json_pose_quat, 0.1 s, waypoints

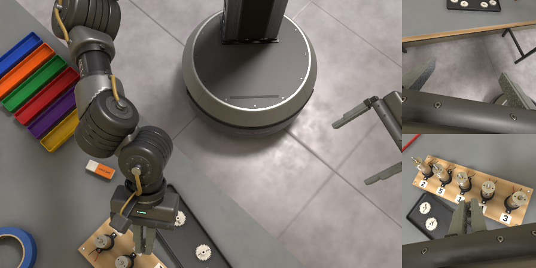R 755 -323 85, 63 -12 -77, -19 -98 0, 9. L 597 79 129, 30 -69 -66, -93 -35 -5, 110. Camera 800 -214 871, -32 0 -95, 3 100 -1
{"right": {"position": [0.755, -0.323, 0.085], "rotation": [0.030, 0.936, -0.088, 0.340], "gripper": 0.009}, "left": {"position": [0.597, 0.079, 0.129], "rotation": [0.214, 0.744, -0.527, 0.350], "gripper": 0.110}}

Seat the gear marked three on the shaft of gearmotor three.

{"right": {"position": [0.756, -0.346, 0.095], "rotation": [0.100, 0.901, -0.267, 0.328], "gripper": 0.000}}
